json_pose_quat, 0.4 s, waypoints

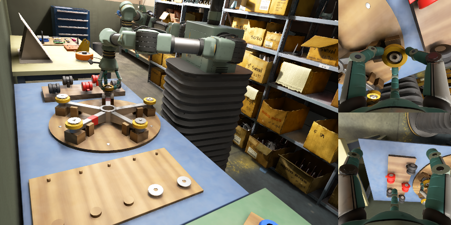R 365 -360 221, 0 0 -100, 29 96 0, 142, tips 0 -82 147, 71 41 147, -71 41 147. L 507 -122 101, 1 -1 -100, 14 -99 1, 53, tips 0 35 146, 30 -17 146, -30 -16 146. Base. Camera 710 1035 523, -40 -81 -42, -91 39 12
{"right": {"position": [0.365, -0.360, 0.221], "rotation": [0.000, -0.148, -0.989, 0.000], "gripper": 0.142, "thumb": [0.000, -0.082, 0.147], "index": [0.071, 0.041, 0.147], "middle": [-0.071, 0.041, 0.147]}, "left": {"position": [0.507, -0.122, 0.101], "rotation": [0.004, 0.998, 0.069, 0.007], "gripper": 0.053, "thumb": [0.000, 0.035, 0.146], "index": [0.030, -0.017, 0.146], "middle": [-0.030, -0.016, 0.146]}, "base": [0.000, 0.000, 0.000]}

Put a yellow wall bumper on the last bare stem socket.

{"right": {"position": [0.364, -0.360, 0.221]}, "left": {"position": [0.507, -0.122, 0.088], "gripper": 0.038, "thumb": [0.000, 0.015, 0.139], "index": [0.008, -0.002, 0.136], "middle": [-0.007, -0.003, 0.136]}}
